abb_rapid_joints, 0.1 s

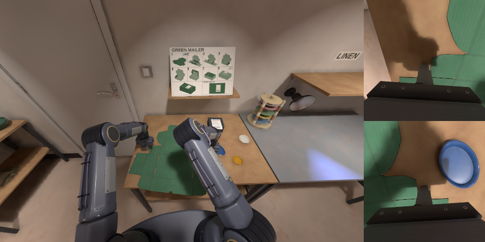R joints -30 75 -66 93 -118 -50 144, 501 -258 12, 0 0 -100, -24 -97 0, 0. L joints -3 66 -4 65 -22 51 2, 605 170 12, 0 0 -100, -24 -97 0, 0. Torso joints 488. Base. Camera 55 -11 768, 73 -10 -68, -13 -99 0
T_ROB_R: MoveAbsJ [-30.2,75.4,-66.4,93.2,-118.4,-50.0,144.3], vmax, fine, tool0;
T_ROB_R: g_MoveTo 0.0;
T_ROB_L: MoveAbsJ [-2.7,66.3,-3.6,65.1,-21.7,51.0,1.6], vmax, fine, tool0;
T_ROB_L: g_MoveTo 0.0;
Set_torso [488.1];
Set_base [0.0,0.0,0.0];

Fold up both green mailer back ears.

T_ROB_R: MoveAbsJ [-29.9,75.7,-66.1,93.0,-118.3,-49.9,144.2], vmax, fine, tool0;
T_ROB_L: MoveAbsJ [-2.6,66.8,-3.6,64.7,-21.7,51.1,1.5], vmax, fine, tool0;
Set_torso [486.9];
Set_base [0.1,0.0,0.0];
